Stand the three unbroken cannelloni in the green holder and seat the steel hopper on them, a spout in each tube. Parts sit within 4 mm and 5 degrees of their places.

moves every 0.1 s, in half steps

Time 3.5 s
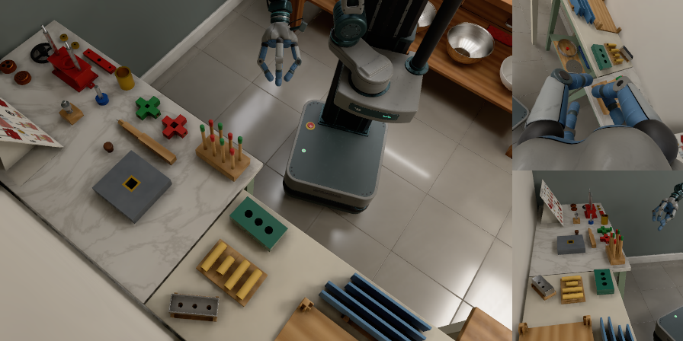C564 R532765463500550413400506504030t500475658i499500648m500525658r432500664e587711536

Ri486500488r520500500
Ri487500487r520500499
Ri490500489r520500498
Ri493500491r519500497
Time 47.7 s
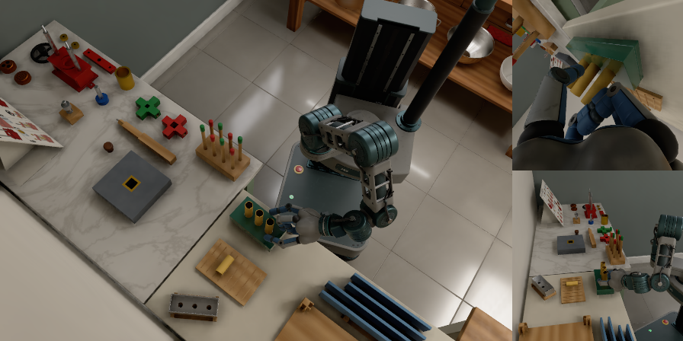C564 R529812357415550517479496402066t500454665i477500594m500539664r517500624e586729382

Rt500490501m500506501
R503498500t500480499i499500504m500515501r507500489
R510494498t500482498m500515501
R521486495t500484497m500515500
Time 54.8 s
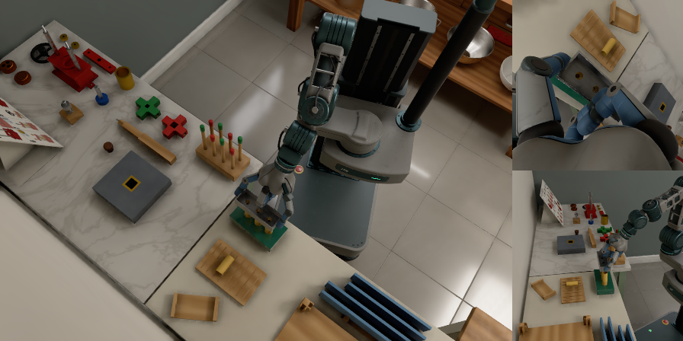C564 R519792364464582456423500564135t500428658i477500595m500582659r517500623e565710454

hold
R500500500
hold
R500500500
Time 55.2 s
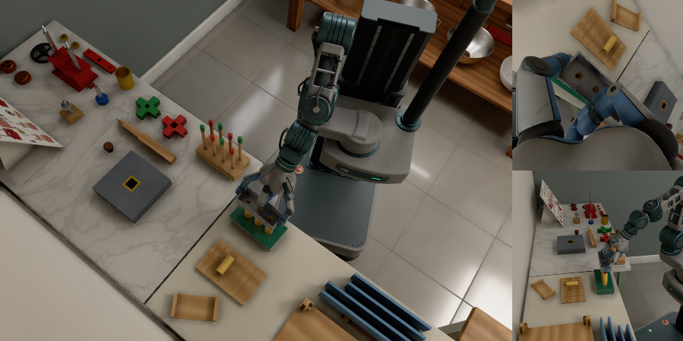C564 R519792364464583457423500564135t500428658i477500595m500582659r517500623e565710454

R501508499
R503516497499502499500
R501520499
R500520500
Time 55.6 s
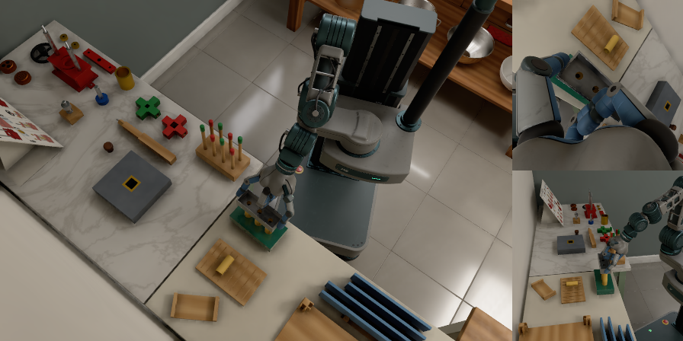C564 R519796364464583457424501565135t500428658i477500595m500582659r517500623e565710453

R500516500
R500512500
hold
hold
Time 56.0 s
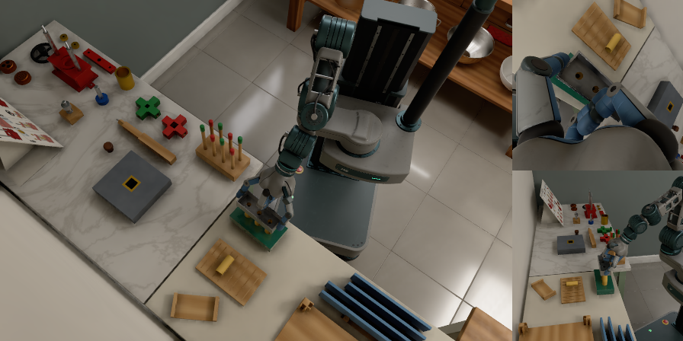C564 R519798364464583457424501565135t500428658i477500595m500582659r517500623e564710451

hold
Rt500491501m500500501
Rm500497502
Rt500491500m500495503
Rt500490499m500495503
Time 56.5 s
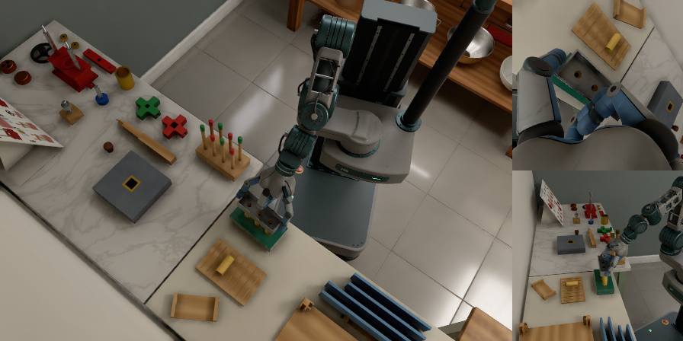C564 R519798364464583457424501565142t500420659i477500595m500581660r517500623e564710451

Rt500496500m500499502
Rt500499500m500505499
Rt500503500m500513496
Rm500515495
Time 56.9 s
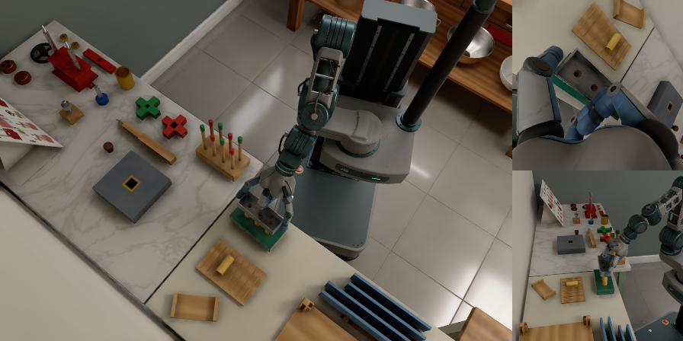C564 R519798364464583457424501565148t500416659i477500595m500584661r517500623e564710452

Rm500514495
Rt500499500m500510496
Rt500498499m500506497
hold
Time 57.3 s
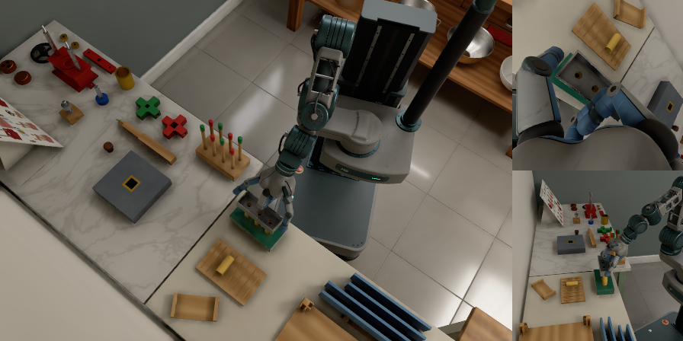C564 R519798364464583457424501565160t500416658i477500595m500598656r517500623e564710451

hold
R504490504
R509476511
R515460517
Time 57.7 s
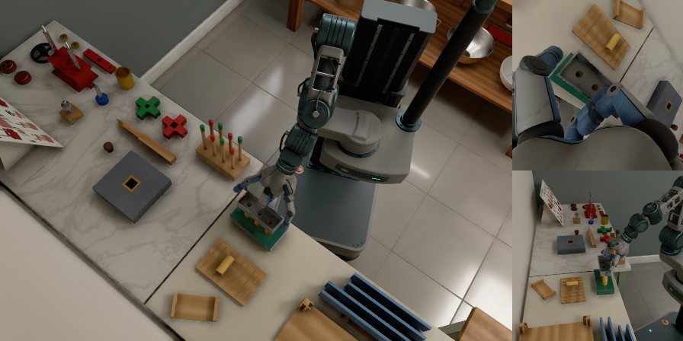C564 R520795365464583457424501565160t500415658i477500595m500599655r517500623e565710454

R518448522
R523436528e516502553
R526430530
R528428532
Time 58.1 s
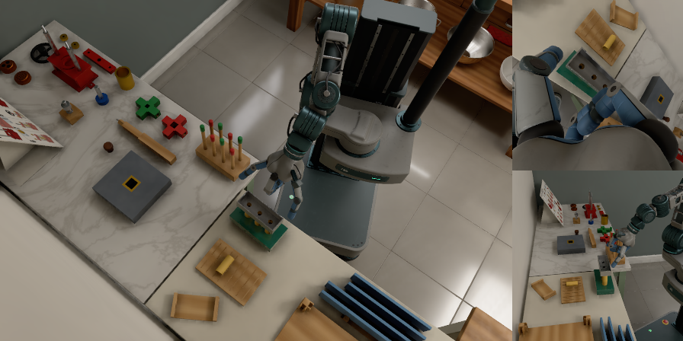C564 R525782371464582456424501565160t500415658i477500595m500599655r517500623e568711465

R523432525
R518446522
R513460518
R507478507
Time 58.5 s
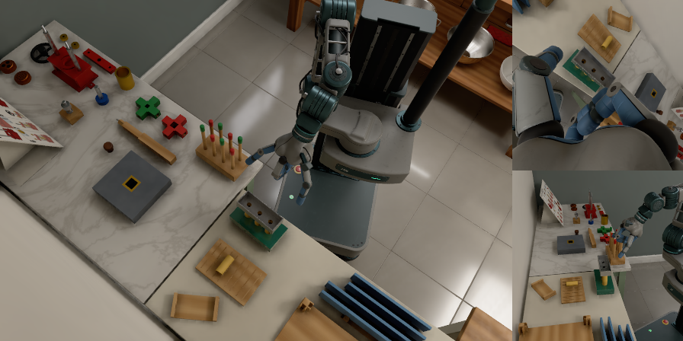C564 R529771375464582456424501565160t500415658i477500595m500599655r517500623e567712473

hold
hold
hold
hold
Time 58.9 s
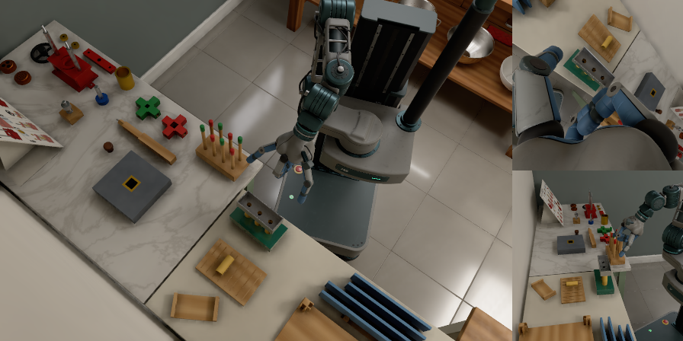C564 R529770376464583457424501565160t500415658i477500595m500599655r517500623e567712473

hold
hold
hold
hold
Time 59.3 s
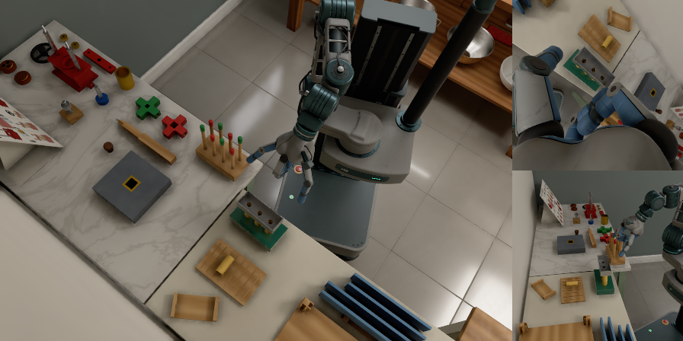C564 R529770376464583457424501565160t500415658i477500595m500599655r517500623e567712473

hold
hold
hold
hold
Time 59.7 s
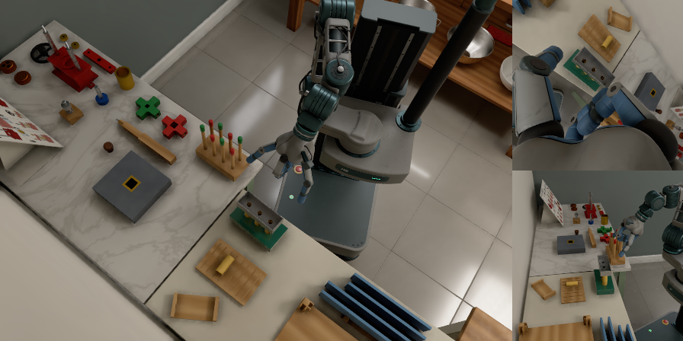C564 R529770376464583457424501565160t500415658i477500595m500599655r517500623e567712473

done
